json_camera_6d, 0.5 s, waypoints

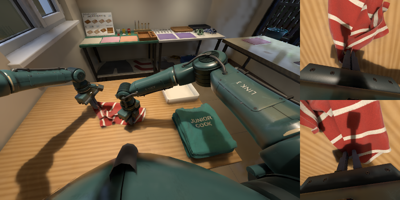R -97 112 582, 0 69 72, 52 -62 59, 15. L -312 36 620, 7 70 71, -26 70 -66, 2. Base. Head -10 46. Camera 1316, 0 -69 -72
{"right": {"position": [-0.097, 0.112, 0.582], "rotation": [-0.853, -0.375, 0.363, 0.522, -0.617, 0.589], "gripper": 0.015}, "left": {"position": [-0.312, 0.036, 0.620], "rotation": [0.963, 0.136, -0.233, -0.260, 0.701, -0.665], "gripper": 0.002}, "base": [0.000, 0.000, 0.000], "head": [-0.173, 0.804]}

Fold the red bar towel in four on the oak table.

{"right": {"position": [-0.093, 0.108, 0.585], "rotation": [-0.852, -0.376, 0.364, 0.523, -0.616, 0.589], "gripper": 0.008}, "left": {"position": [-0.312, 0.036, 0.620], "rotation": [0.963, 0.135, -0.232, -0.258, 0.701, -0.665], "gripper": 0.001}, "base": [0.000, 0.000, 0.000], "head": [-0.174, 0.805]}
